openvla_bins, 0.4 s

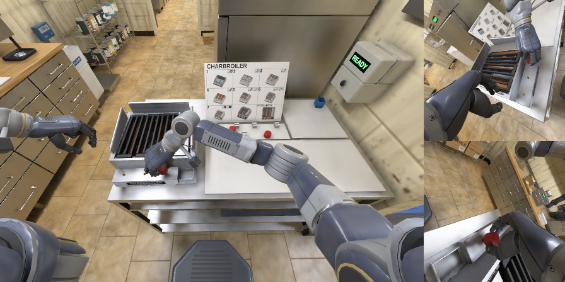R -186 104 601, -12 45 88, -84 42 -33, 28, tips 16 25 124, 24 68 125, 6 69 125, -10 43 55, -22 42 50. L -400 18 504, 1 61 79, -65 60 -46, 25, tips 15 -27 125, 24 -66 126, 7 -67 125, -10 -40 66, -21 -39 60. Base. Head 0 52. Camera 647, 0 -61 -79

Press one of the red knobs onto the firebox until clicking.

129 128 128 128 128 128 35 128 128 128 128 128 128 128 128 128 128 128 128 128 128 128 128 128 128 128 128 128 67 128 128 128 128 128 128 128 128 128 128 128 128 128 128 128 128 128 128 128 128
